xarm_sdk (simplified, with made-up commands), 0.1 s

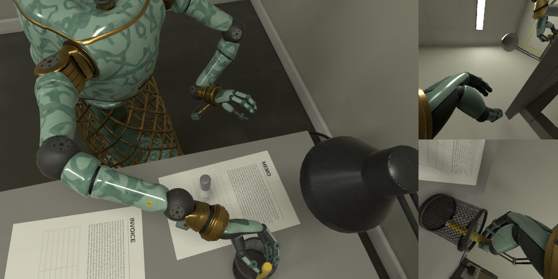R 615 -269 864, 74 -41 -53, 49 87 1, 9, tips 12 29 104, 17 50 104, 3 52 106. L 397 109 759, 96 -8 -26, -26 2 -97, 40, tips 13 -13 104, 18 -65 105, 4 -66 105. Camera 602 -443 1505, -29 47 -84, 85 53 0
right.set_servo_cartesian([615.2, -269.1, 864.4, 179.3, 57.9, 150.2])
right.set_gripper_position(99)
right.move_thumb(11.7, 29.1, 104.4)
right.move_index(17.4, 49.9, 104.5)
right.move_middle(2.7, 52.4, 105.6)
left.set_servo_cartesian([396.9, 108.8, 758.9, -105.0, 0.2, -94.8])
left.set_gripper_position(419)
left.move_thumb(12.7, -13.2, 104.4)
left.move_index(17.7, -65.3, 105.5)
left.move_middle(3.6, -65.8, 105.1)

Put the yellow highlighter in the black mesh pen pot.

right.set_servo_cartesian([615.2, -269.2, 863.7, 179.3, 57.8, 150.2])
right.set_gripper_position(42)
right.move_thumb(11.5, 30.5, 103.9)
right.move_index(17.5, 49.1, 103.9)
right.move_middle(2.9, 51.9, 105.1)
left.set_servo_cartesian([397.3, 108.6, 758.7, -105.0, 0.2, -94.8])
left.set_gripper_position(418)
left.move_thumb(13.0, -13.4, 104.4)
left.move_index(17.7, -65.4, 105.5)
left.move_middle(3.6, -65.9, 105.2)
